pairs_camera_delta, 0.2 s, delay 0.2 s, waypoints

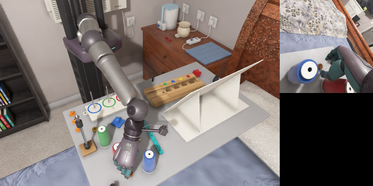R -37 284 733, -4 72 70, -31 65 -69, 23, tips 15 20 124, 15 74 125, 6 43 74, -9 40 66, -21 39 60. Base. Camera 754, -1 -73 -68

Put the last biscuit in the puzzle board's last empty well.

position x=+0 y=+6 z=+5 rotation rx=+0.2 ry=+0.1 rz=+0.0 grip=-5 thumb thumb_x=+0 thumb_y=+6 thumb_z=+0 index index_x=+0 index_y=-4 index_z=+0 middle middle_x=+0 middle_y=+0 middle_z=-1 ring ring_x=+0 ring_y=+0 ring_z=+0 little little_x=+0 little_y=+0 little_z=-1 | base forward=+0 left=+0 turn_left=+0.0
